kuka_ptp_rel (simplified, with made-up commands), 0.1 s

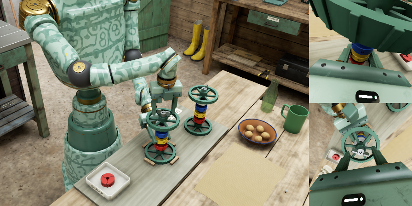R joints 71 11 -65 72 107 -127 -45, 528 -63 239, 0 -2 -100, 60 80 -1, 64. L joints 15 -6 -37 75 -18 -26 35, 530 -65 98, 83 -41 -38, -44 -90 -1, 51. Torso joints 415. Base. Camera 1066 -804 939, -50 64 -59, 76 64 5

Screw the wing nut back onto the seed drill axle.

R: PTP_REL {A1 -0.03, A2 0.13, A3 0.04, A4 0.12, A5 -0.04, A6 0.05, A7 -0.04}
L: GRIP(40.9)
